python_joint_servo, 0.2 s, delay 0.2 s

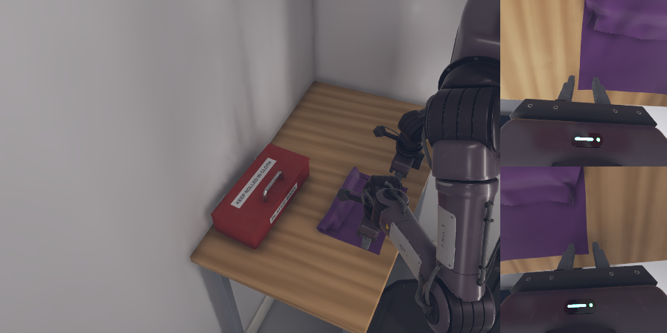R joints -26 31 -37 114 -6 -71 53, 230 -125 41, 10 0 -99, -1 -100 0, 34. L joints -19 33 -44 113 -11 -72 63, 233 104 42, 11 0 -99, 0 -100 0, 34. Torso joints 945. Base. Camera 29 834 1130, 41 -55 -73, -86 -49 -11
right.servo_j([-0.450, 0.543, -0.645, 1.991, -0.112, -1.237, 0.928])
right.gripper.move(0.034)
left.servo_j([-0.331, 0.577, -0.769, 1.969, -0.189, -1.251, 1.099])
left.gripper.move(0.034)
torso.move(0.945)
base.move(0.000, 0.000, 0.000)

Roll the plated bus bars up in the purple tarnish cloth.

right.servo_j([-0.533, 0.446, -0.534, 1.975, -0.218, -1.291, 0.895])
left.servo_j([-0.446, 0.466, -0.621, 1.950, -0.318, -1.304, 1.058])
